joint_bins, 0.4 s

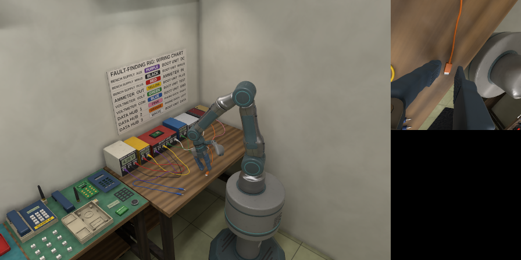R joints -21 6 136 1 58 -89, 274 96 45, -32 -11 -94, -89 -31 34, 32. Torso joints 23. Base. Camera -512 1146 1087, 56 -66 -51, -77 -64 -1

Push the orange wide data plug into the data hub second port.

129 129 128 128 127 127 91 128 128 128 128
